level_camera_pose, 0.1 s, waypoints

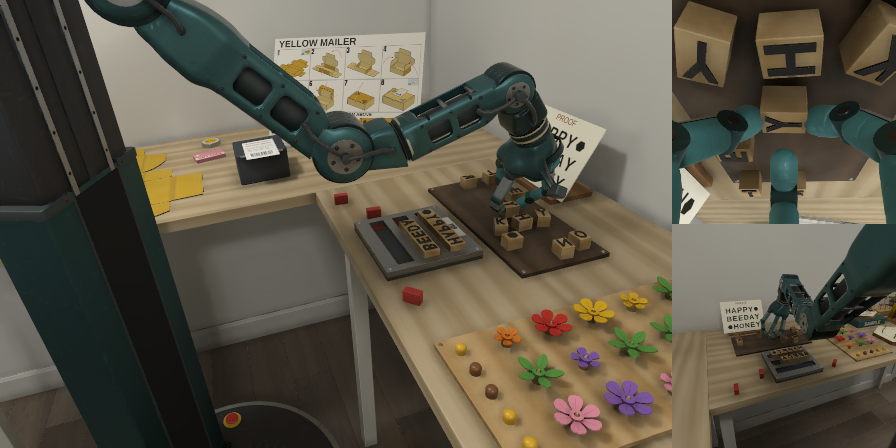R 284 427 802, -9 91 40, -95 -21 25, 27, tips 0 -24 152, 20 12 152, -15 9 150. Base. Camera 1317, -4 49 87, 100 9 0
R571607450491591540405479525027t500500500i500500500m500500500 B500500500

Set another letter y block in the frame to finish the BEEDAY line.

R571602450490591540405480524012t500504498i494497498m499500500 B501500501
